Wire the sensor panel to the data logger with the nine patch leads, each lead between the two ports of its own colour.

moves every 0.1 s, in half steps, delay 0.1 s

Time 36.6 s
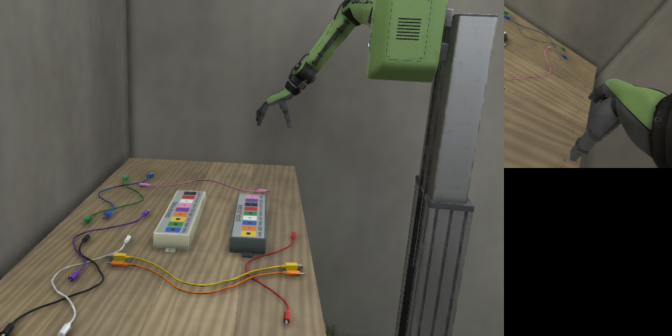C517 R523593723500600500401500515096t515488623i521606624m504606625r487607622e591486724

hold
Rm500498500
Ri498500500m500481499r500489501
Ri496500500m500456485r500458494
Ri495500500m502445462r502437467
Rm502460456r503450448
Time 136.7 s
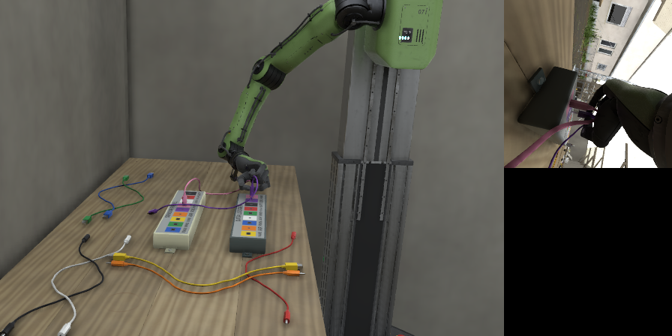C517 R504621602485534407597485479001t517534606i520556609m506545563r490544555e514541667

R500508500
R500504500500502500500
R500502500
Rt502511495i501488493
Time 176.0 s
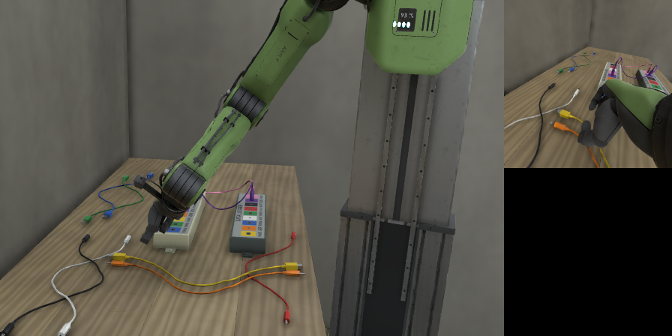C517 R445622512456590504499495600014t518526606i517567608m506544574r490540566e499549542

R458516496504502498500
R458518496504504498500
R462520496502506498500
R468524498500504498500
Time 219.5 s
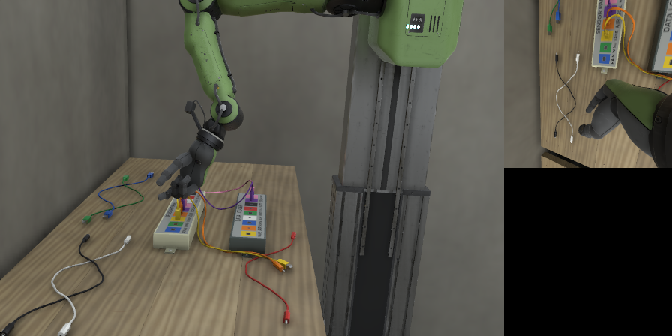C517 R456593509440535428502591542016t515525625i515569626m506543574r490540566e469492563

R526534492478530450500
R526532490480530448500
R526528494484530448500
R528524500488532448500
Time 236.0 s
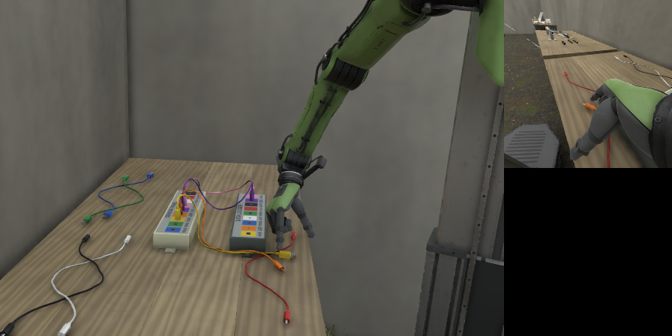C517 R532624529534587466431499428067t515491624i515604624m506544574r490540566e553522539

R496410498472478490500t500510492i500489495
R494408498468480490500t501511485i500490490
R492412498470484488500t501510486i501488483
R472420498478486484500t501511490i501489487
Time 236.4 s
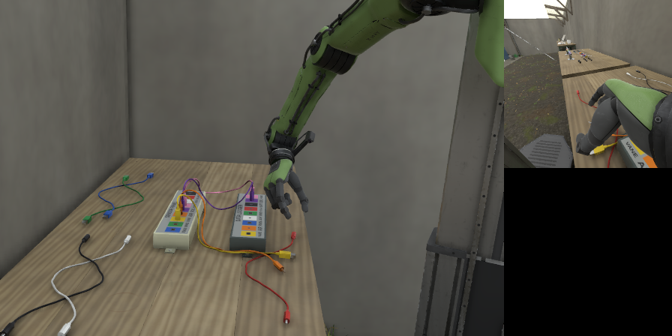C517 R531606529546577457443489419039t515510616i515586621m506544574r490540566e547515541

R450434494490490482500t501510496i501490493
R428474493508502484500t501507498i501490498
R422518495524516490500t500502500i500494500
R446554496524526500500i501496500
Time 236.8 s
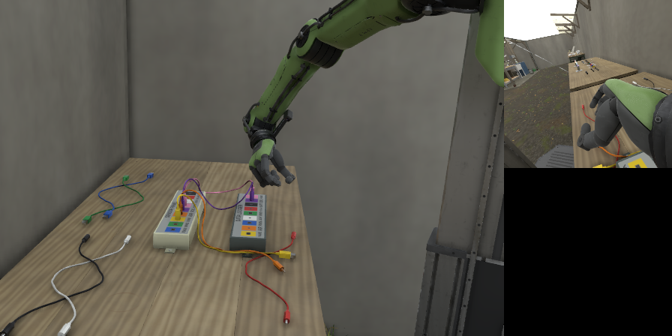C517 R521593528557569455446490416020t517523606i517572608m506544574r490540566e537512538

R476576500516532510500t500500501i500498500
R496574504512530512500t500502500
R502558502508522508500t500502499i500497499
R500532500506512504500t501507497i502492497m500500497r500500498
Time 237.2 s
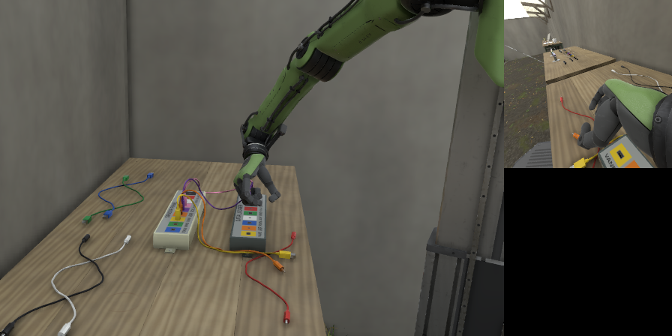C517 R513607528545576454430499429017t517523607i517568608m506544574r490540566e540520535

R498512500t500502499i500498499m500500499r500500499
Rt500500501i499503501m500500501r500500501
Rr500500501
R502500498m500500501
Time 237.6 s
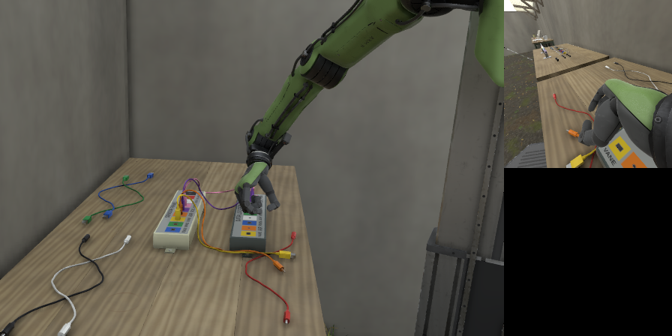C517 R513611528542578454426499432012t517527606i518565607m506543573r490540565e541523534

R510508486500496504500i500501500
R520520472500492506500
R528538462502494508500
R532552458506500510500
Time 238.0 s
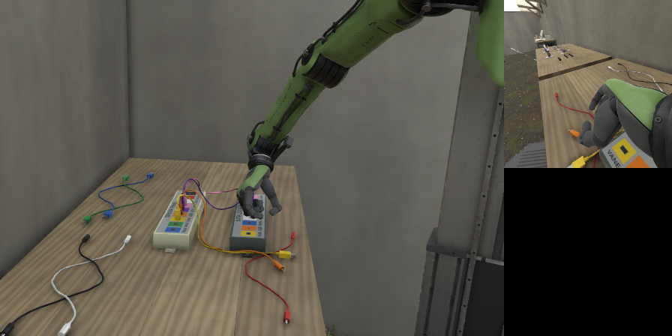C517 R515614525541579455428497430014t517526607i517568608m506543574r490540566e542522535

R528568464510510510500
R520576474514518508500
R512570484514518506500
R506558492512518504500
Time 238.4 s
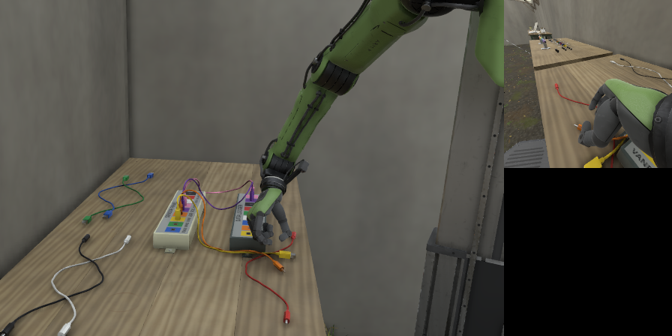C517 R521628517534584458424497434014t517526607i517568608m506543574r490540566e549527534

R502544498508514502500
R500532500506510502500
R500524500506508502500
R500520500504506502500
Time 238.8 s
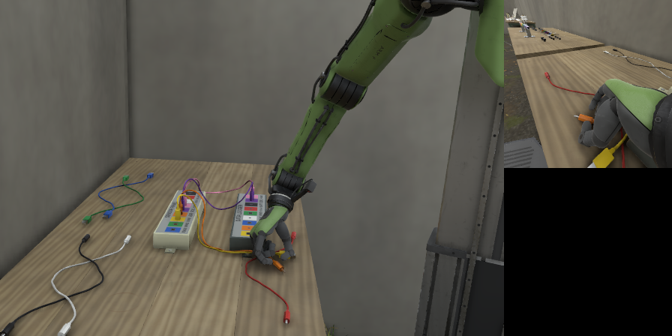C517 R521638516527588461418500443014t517526607i517568608m506543574r490540566e553534531

R500514500502504502500
R500512500502502502500
hold
hold
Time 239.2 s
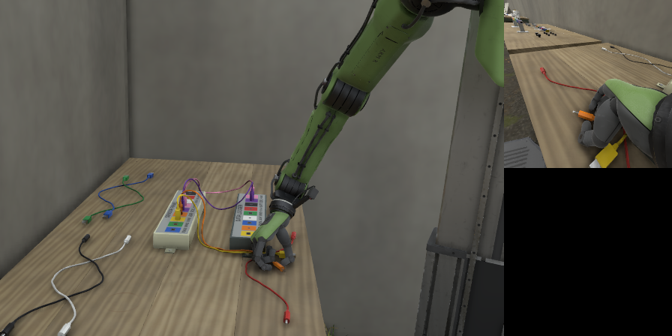C517 R521641516525589462416500446014t517526606i517568608m506543574r490540566e554537528

hold
R500504498500500500500t500504500i500496500
Rt500505500
Ri500496501
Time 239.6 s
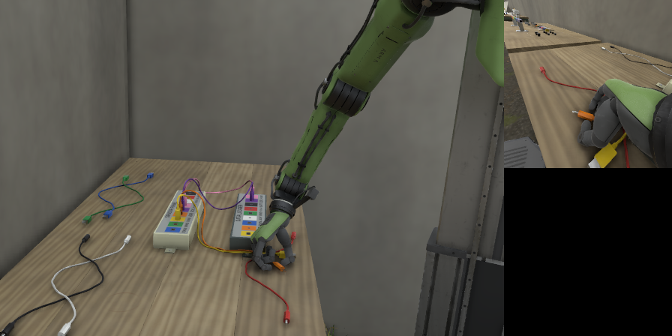C517 R521641516525589462416500446014t518526606i517567607m506543574r490540566e554537528

Ri500496501
Ri500496501
R504504500t499502501i500496501
Rt499503501i500496501
